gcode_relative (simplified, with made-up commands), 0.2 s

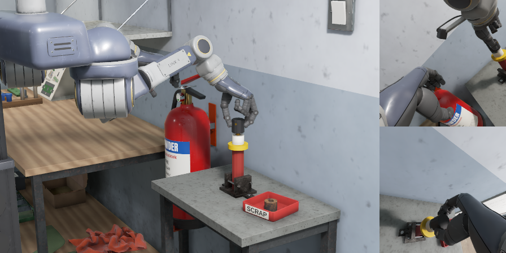R 615 14 206, 0 0 -100, 82 -57 0, 27, tips 14 24 124, 24 65 125, 7 67 125, -10 43 56, -22 42 51. L 526 249 282, 34 2 -94, -91 24 -33, 56, tips 15 -11 124, 21 -82 125, 4 -82 125, -12 -83 122, -28 -85 109. Base. Camera -450 -1202 620, 57 78 -25, 80 -60 -2

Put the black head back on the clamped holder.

T1 G91 G1 X0.1 Y-0.6 Z0.3 A0.0 B0.1 C-10.8 S12.5
T2 G91 G1 X0.0 Y0.0 Z0.0 A0.0 B0.0 C0.0 S55.9
